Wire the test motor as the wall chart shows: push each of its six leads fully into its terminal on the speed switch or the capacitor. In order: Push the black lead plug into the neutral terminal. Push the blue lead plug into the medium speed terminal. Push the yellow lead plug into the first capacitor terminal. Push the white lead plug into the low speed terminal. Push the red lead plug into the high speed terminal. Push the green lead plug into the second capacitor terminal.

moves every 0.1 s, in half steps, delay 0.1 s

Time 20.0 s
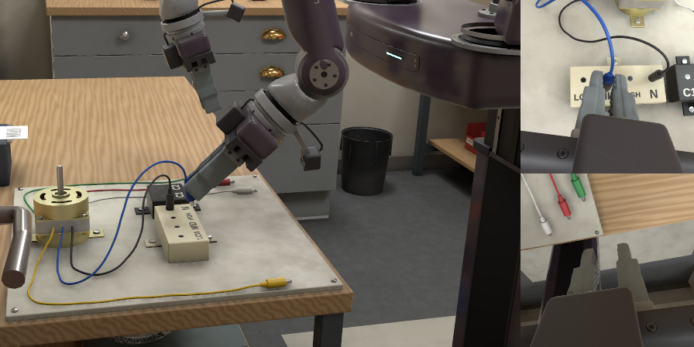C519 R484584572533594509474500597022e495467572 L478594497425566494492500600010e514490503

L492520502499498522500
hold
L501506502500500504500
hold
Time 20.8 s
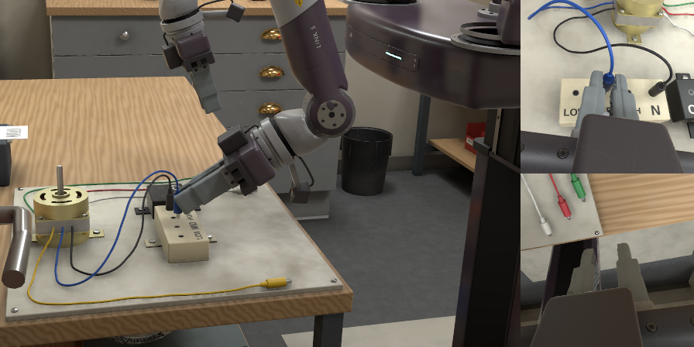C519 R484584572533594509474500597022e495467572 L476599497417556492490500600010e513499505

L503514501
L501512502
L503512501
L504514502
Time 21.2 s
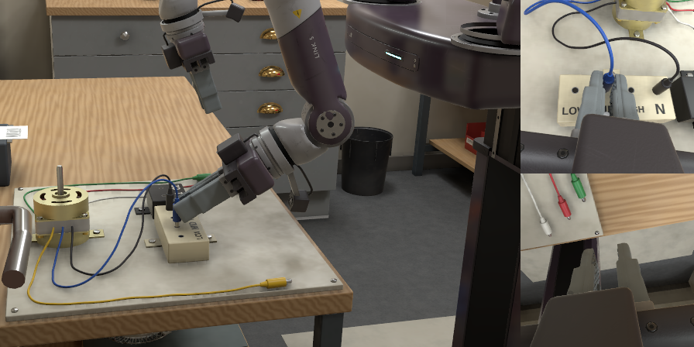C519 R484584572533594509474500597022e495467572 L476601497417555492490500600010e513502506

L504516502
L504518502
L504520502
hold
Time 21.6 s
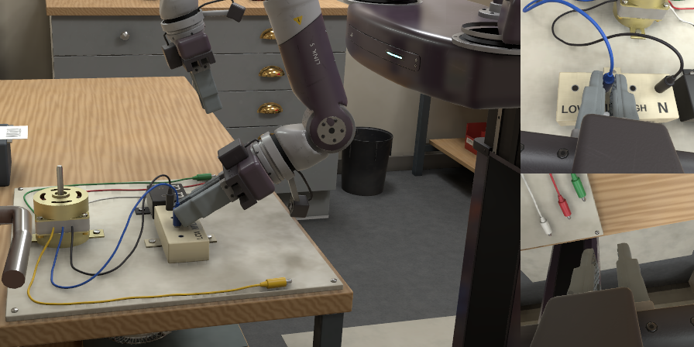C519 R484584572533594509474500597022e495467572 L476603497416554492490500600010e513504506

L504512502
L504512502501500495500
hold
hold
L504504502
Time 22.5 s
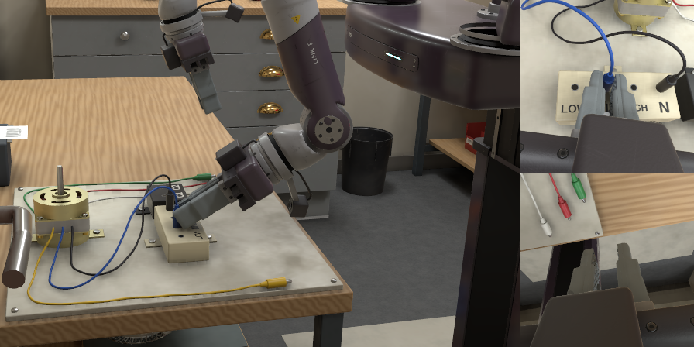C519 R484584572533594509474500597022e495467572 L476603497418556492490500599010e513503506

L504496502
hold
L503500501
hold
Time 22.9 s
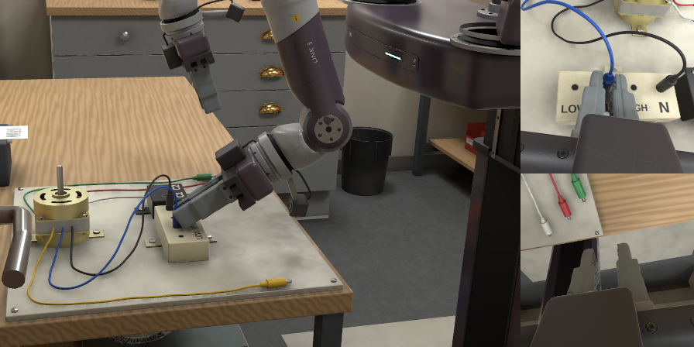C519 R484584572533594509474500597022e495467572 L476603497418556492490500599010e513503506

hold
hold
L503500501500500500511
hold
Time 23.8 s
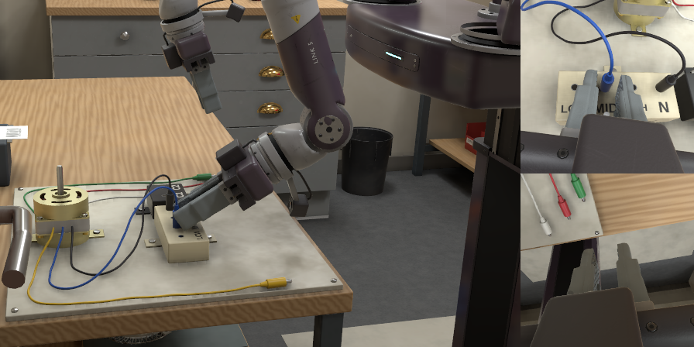C519 R484584572533594509474500597022e495467572 L476603497418557492490500599021e513502506

L530488503504504475500
L536488502504508467500
L538488498502510464500
L538490494501510462500
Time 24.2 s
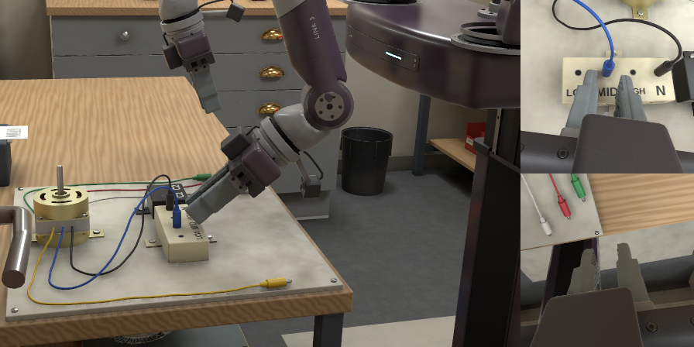C519 R484584572533594509474500597022e495467572 L482600498430571496494500600021e514489502

L536490490501510462500
L537490485503510461500
L536492479501506462500
L535492472500502461500
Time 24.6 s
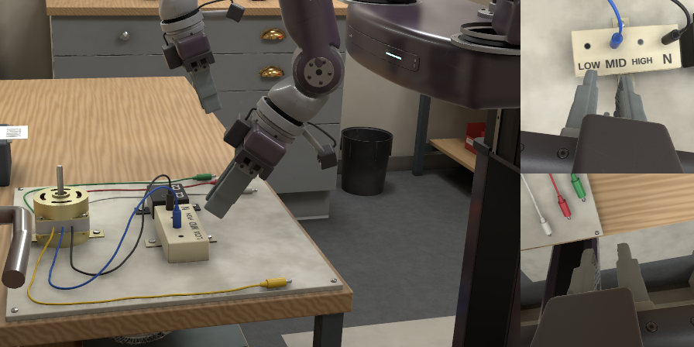C519 R484584572533594509474500597022e495467572 L489598495451587501501500600021e516478495

L533494469500498461500
L532494467501492462500
L531498465501488462500
L530498464501486462500
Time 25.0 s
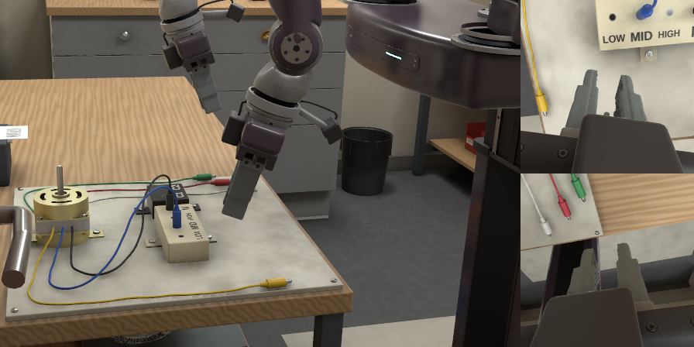C519 R484584572533594509474500597022e495467572 L495597489475597500498500600021e517471489

L529500462502486464500
L529502462504486463500
L529506462504486463500
L527508463505484465500
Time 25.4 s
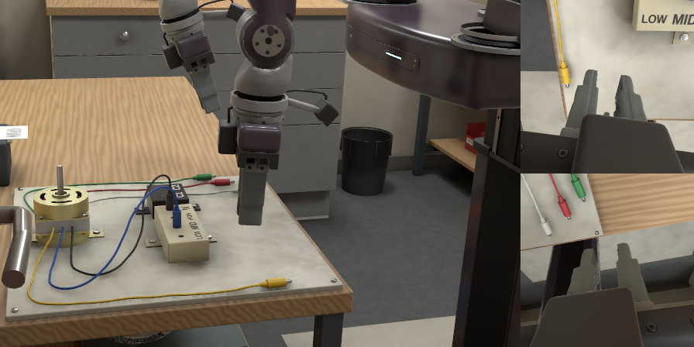C519 R484584572533594509474500597022e495467572 L501597481501600501488500599021e516471482

L526510466506482466500
L525512471507482465500
L523514477508484467500
L520518479508484467500
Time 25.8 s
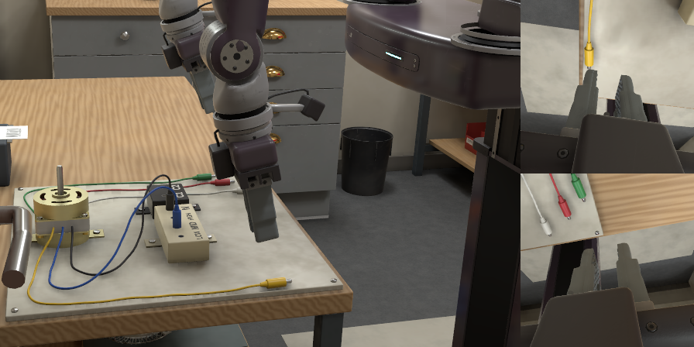C519 R484584572533594509474500597022e495467572 L506599474526596507476499597021e512478474

L519522484508488467500
L516524488510492466500
L512522493509494472500
L507518496507498480500
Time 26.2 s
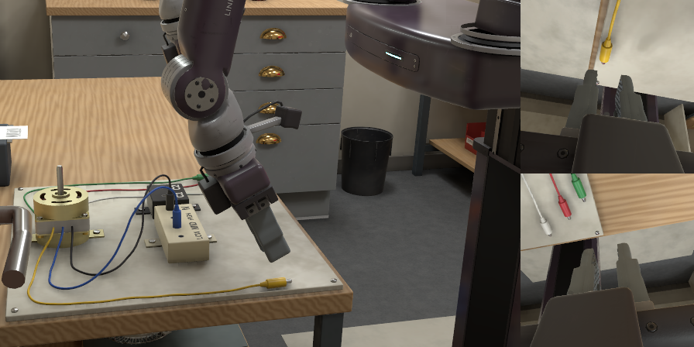C519 R484584572533594509474500597022e495467572 L509603471547587516468500595021e508490469

L504510500503500489500
hold
hold
L500512500
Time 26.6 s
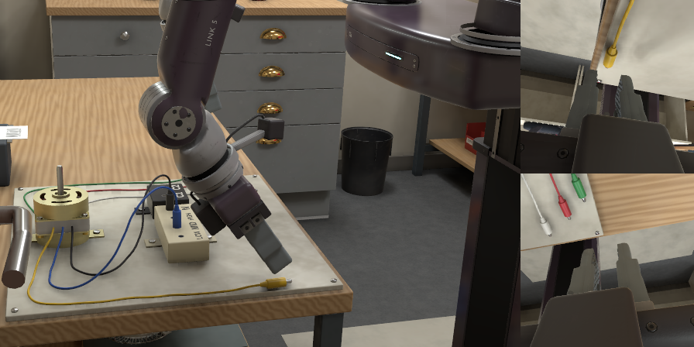C519 R484584572533594509474500597022e495467572 L509605470553583518467500595021e507493468

L499524498501502502500
L499530498
L502530499
L503522501
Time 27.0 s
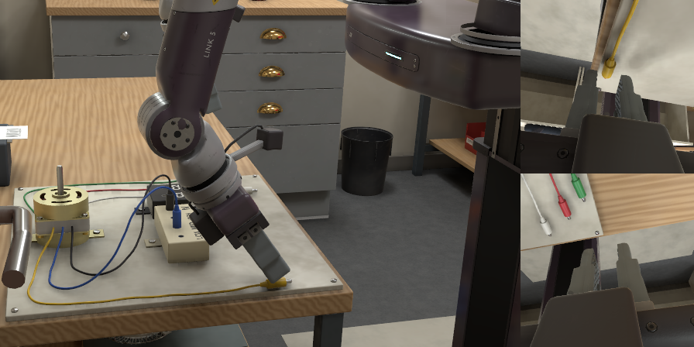C519 R484584572533594509474500597022e495467572 L508610470553583518468500595021e506498468

L503514501
hold
hold
L503502501498500501479
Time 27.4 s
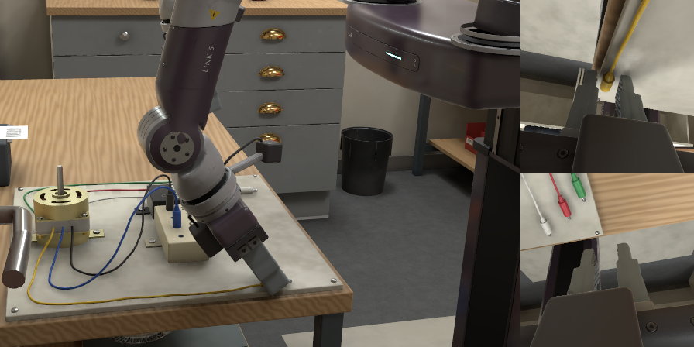C519 R484584572533594509474500597022e495467572 L508612470553583518468500595021e505500468

hold
hold
hold
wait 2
L503488501497500511500
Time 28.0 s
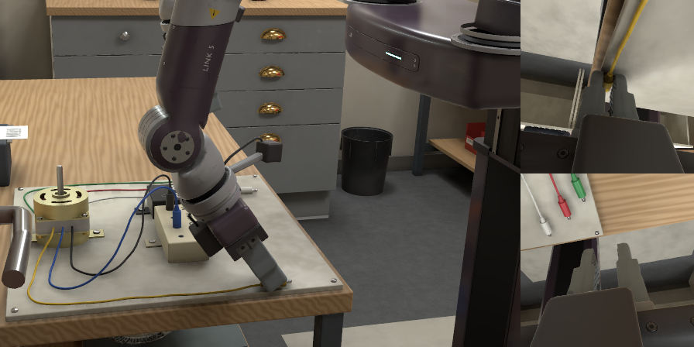C519 R484584572533594509474500597022e495467572 L508612470553583518468500595010e505500468

L499472503493502520500
L493454509491504528500
L489448516489506532500
R504500502500500500500 L484448524488510535500
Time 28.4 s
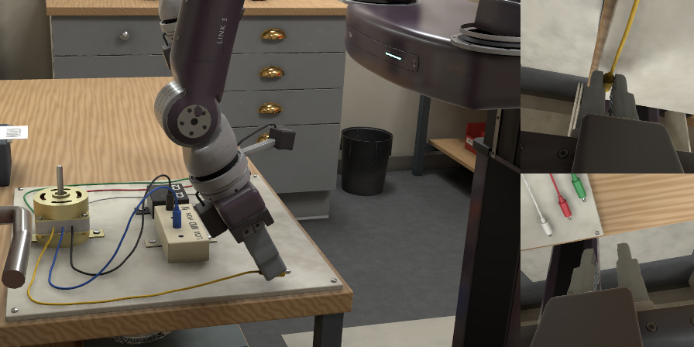C519 R484584572533594509474500597022e495467572 L507606471539591513470500595010e510485472

L480454528490514534500
L474460531493518532500
L472464535493522532500
L471468541494522534500
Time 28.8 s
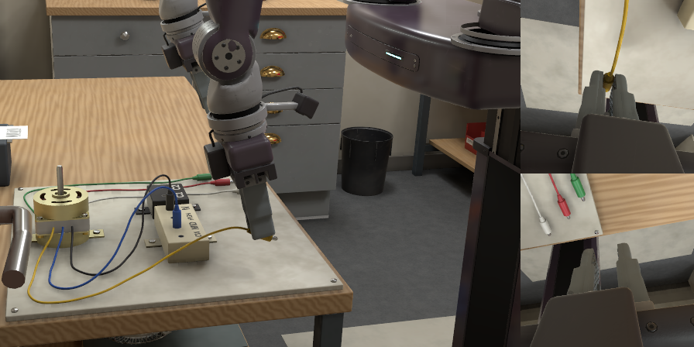C519 R484584572533594509474500597022e495467572 L502596477516599503481500598010e516471481

L468472547497522534500
L466476553499520533500
L465480555499520533500
Re493510497 L463484559500520535500e497494539
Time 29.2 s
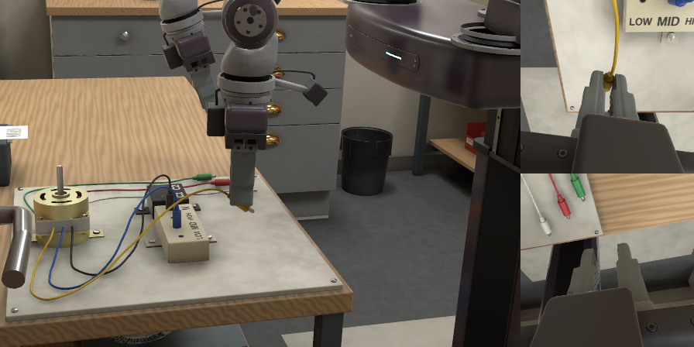C519 R484584572533594509474500597022e495467572 L495590487492600500496500600010e520465490

L461488563500520535500
L460494570503520536500
L461500572505518536500
L460504573506512538500
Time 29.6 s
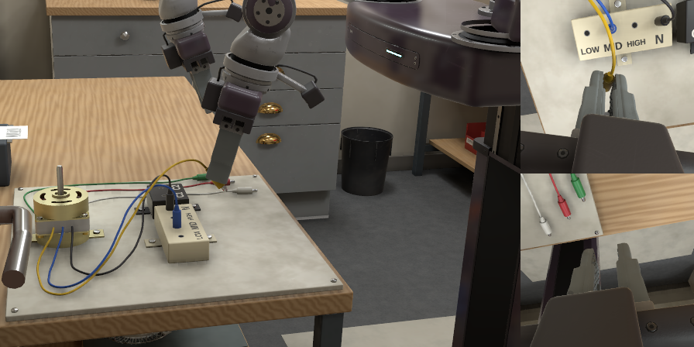C519 R484584572533594509474500597022e495467572 L486588500468595503511500599010e521466499

L457508572505506539500
L459514568505498539500
L461518563505490539500
L467522554504484537500
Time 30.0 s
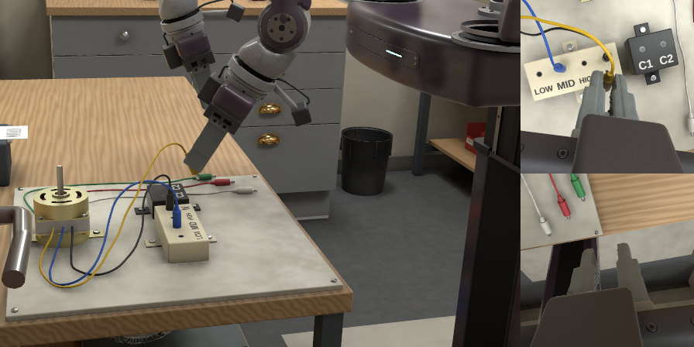C519 R484584572533594509474500597022e496467572 L478590515444583507513500599010e519475511

L469524546503480536500
L472526535501480537500
L475530524500482535500
L480526514499488529500
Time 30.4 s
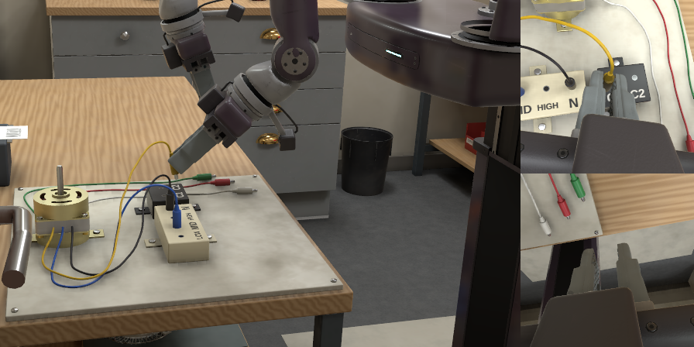C519 R484584572533594509474500597022e496467572 L471594524425566499499500600010e519489525

L489520504500494519500
L497512499500498512500
hold
hold
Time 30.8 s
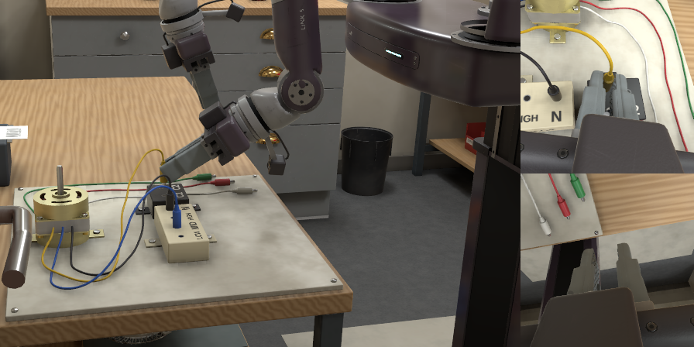C519 R484584572533594509474500597022e496467572 L468598526417556496495500600010e519497528

hold
L503508501
L503516501501500497500
L504518500
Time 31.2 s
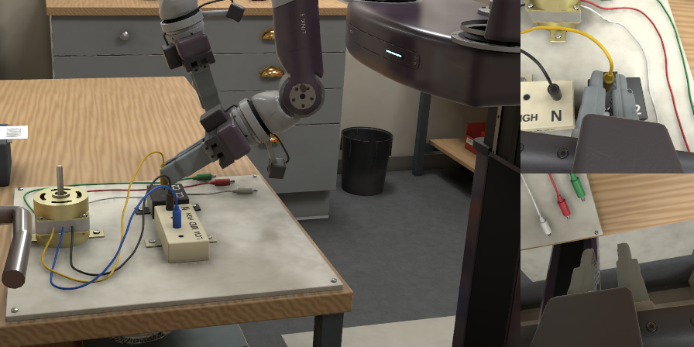C519 R484584572533594509474500597022e495467572 L468599526417556496495500600010e519498528

L504514500
L503512501
L503512501
L502514499
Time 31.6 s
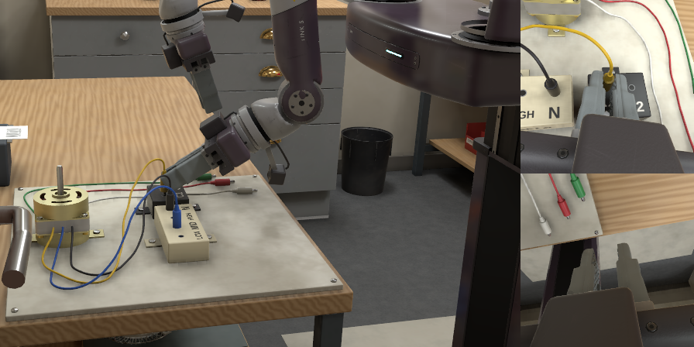C519 R484584572533594509474500597022e495467572 L468601526417556496495500600010e519500529

L502516499
L502518499
L503520498
hold
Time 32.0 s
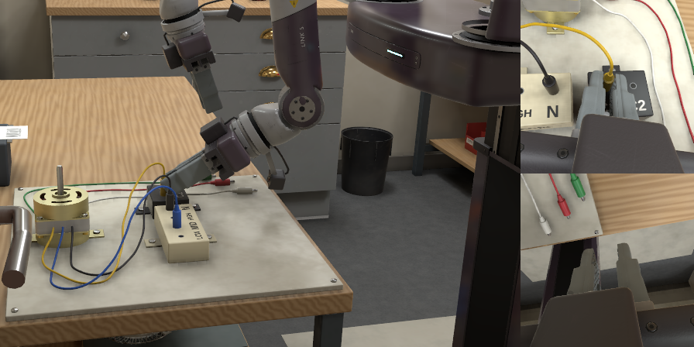C519 R484584572533594509474500597022e495467572 L468603526417555496495500600010e519502529

L503512498
hold
hold
L503506498
L503500498
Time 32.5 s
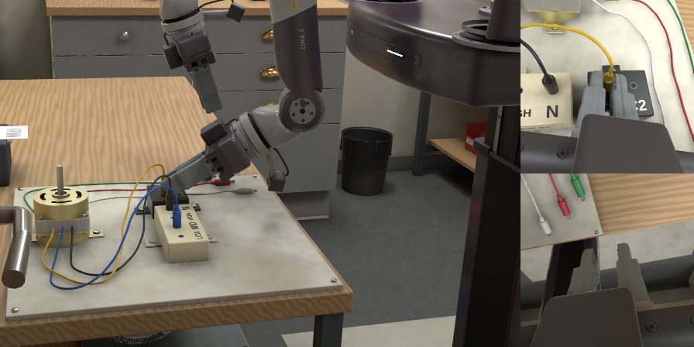C519 R484584572533594509474500597022e495467572 L468603526417555496495500600010e519502529

R502500499 L503498498
hold
hold
L504498500498500501512
hold
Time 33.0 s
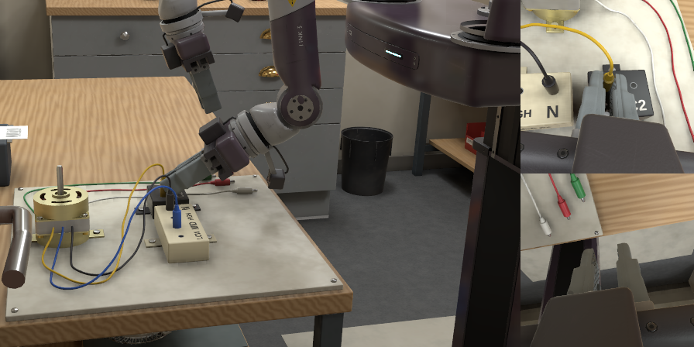C519 R484584572533594509474500597022e496467572 L468603526418557497496500600010e519501528

hold
hold
L506500499500498500500
L523492496502494496500
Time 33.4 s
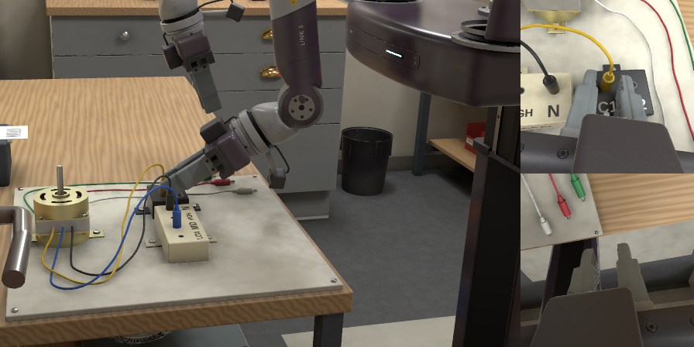C519 R484584572533594509474500597022e495467572 L469603526418556496495500600022e519501529

L543482493502488492500
L556474481503480486500
L561470461504474484500
L560470436505472481500
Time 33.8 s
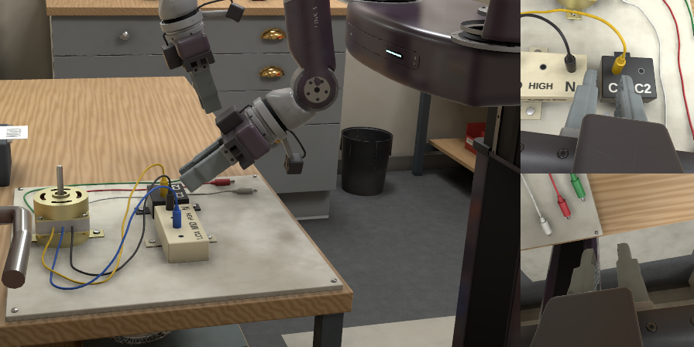C519 R484584572533594509474500597022e495467572 L479598522424564488483499598022e523492531

L557470420503474482540
L551472409502478485540
L546476405503482489540
L542478403504484491533
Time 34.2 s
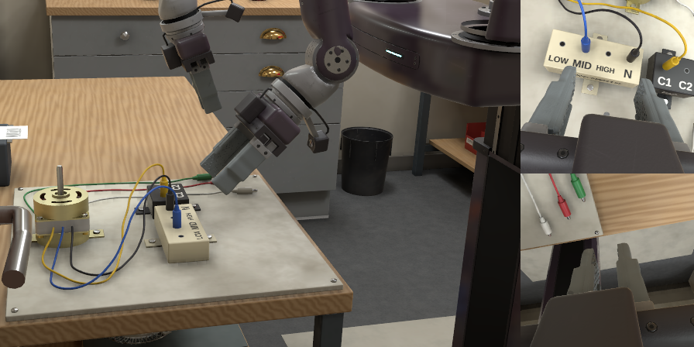C519 R484584572533594509474500597022e495467572 L489592504434572479468499595070e523482521

R507502496 L540478402502486492500
R517512478501502497500 L537480401500490493500
R530522457502504492500 L534482401500492496500
R542536433502508487500e487526475 L534484401501494497500e484486379
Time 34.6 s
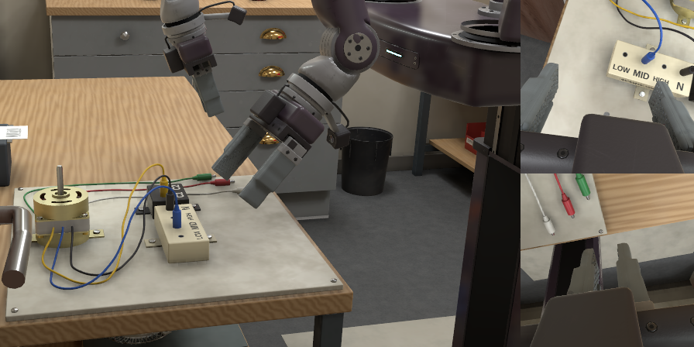C519 R487587568536593509475500597022e495469569 L495587483439576475461499592094e520476501

R549548422502510485500 L532484402501494497500
R551562421504512479500 L531484403
R547568430505516476500 L527486405
R531558454502516480500 L521488425
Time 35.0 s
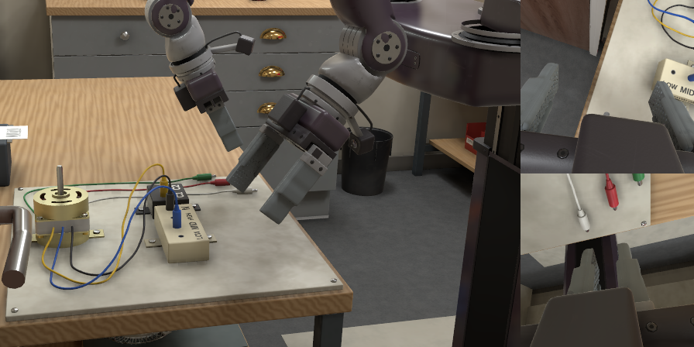C519 R496598552549587509484499599022e491483557 L501584463441577474459499591094e523472474

R517544478501512486500 L516492449
R507524496499506491500 L509496476
L505498492
hold
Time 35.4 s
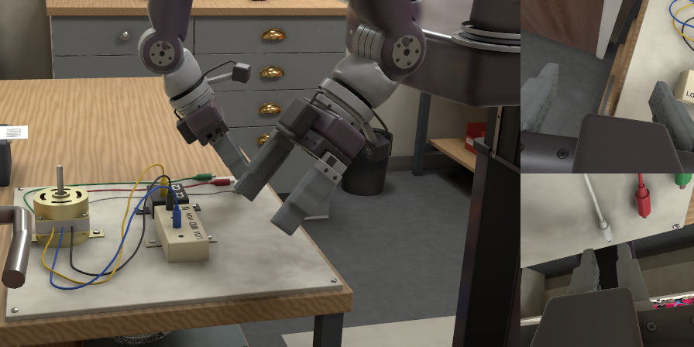C519 R498604550556583507489499599022e488491555 L503583456441576474459500591094e527471466

hold
R504514500498498501500
R505526501498494501500
R507534503498494501500
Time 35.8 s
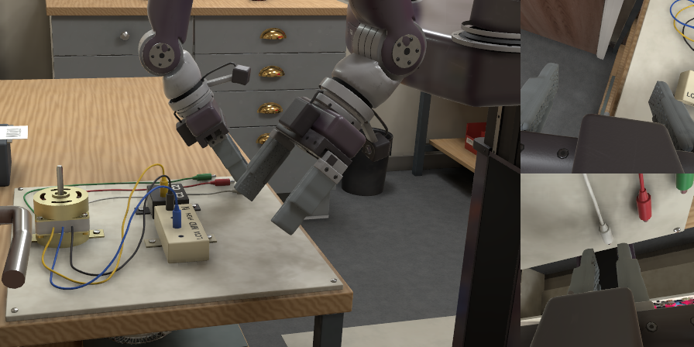C519 R498606550556583507487500599022e488493555 L503583456441576474459500591094e527471466

R504532502
R504524502
R504514502
R501506502
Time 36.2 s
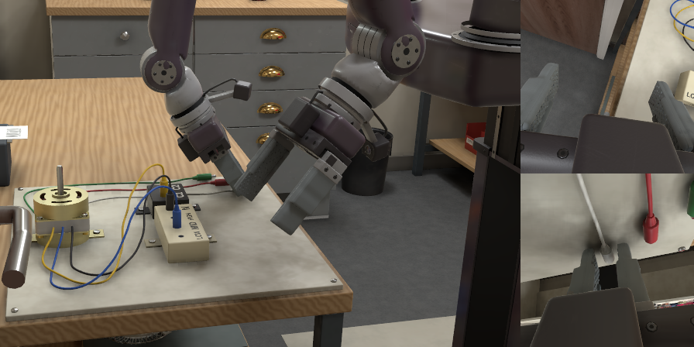C519 R499611550555583508486500599022e487497554 L503583456441576474459500591094e527471466

hold
R503502501
hold
R503502501500500500478
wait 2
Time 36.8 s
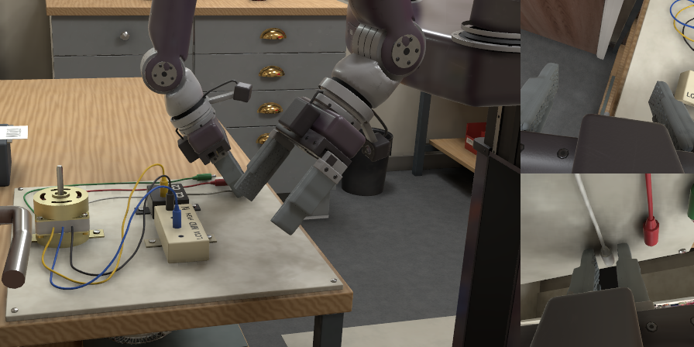C519 R499612550555583508486500599010e487498554 L503583456441576474459500591094e527471466

hold
hold
R503502501
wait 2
R502488499497498511500
R501472497496494521500
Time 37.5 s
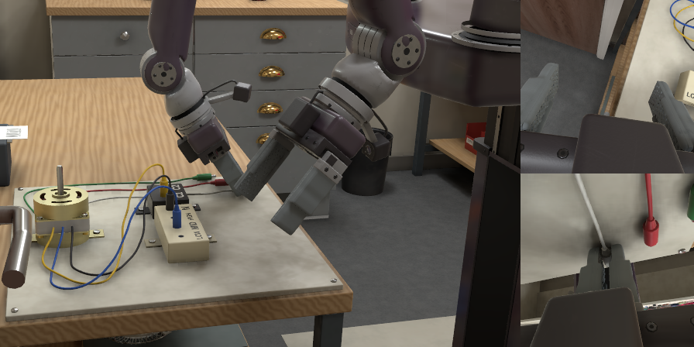C519 R498611550553584507485501599010e488496554 L503583456441576474459500591094e527471466

R498458492495486526500
R495454487494480529500
R492456482494476529500
R492462479493472527500
